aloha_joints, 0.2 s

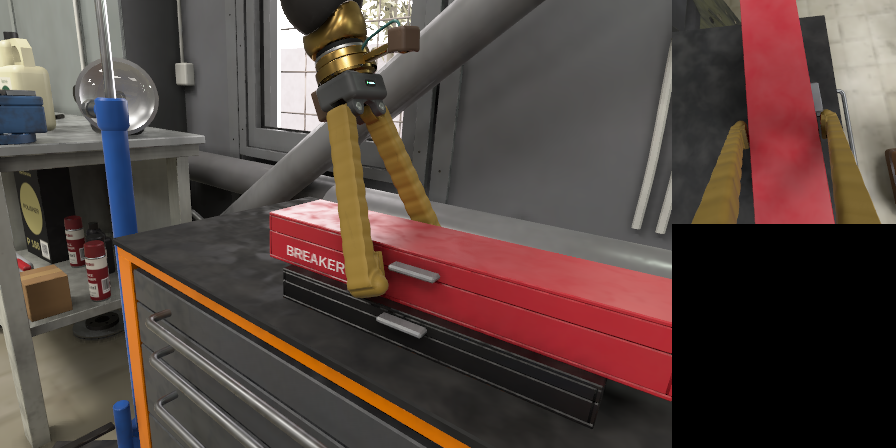R joints 16 44 71 -27 60 -96, 1027 -425 925, 2 -42 -91, -100 -5 0, 128. Camera 628 -660 1106, 73 62 -29, 66 -75 4
[0.284, 0.774, 1.232, -0.476, 1.041, -1.681, 0.91]

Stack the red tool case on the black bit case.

[0.284, 0.774, 1.233, -0.476, 1.041, -1.682, 1.00]
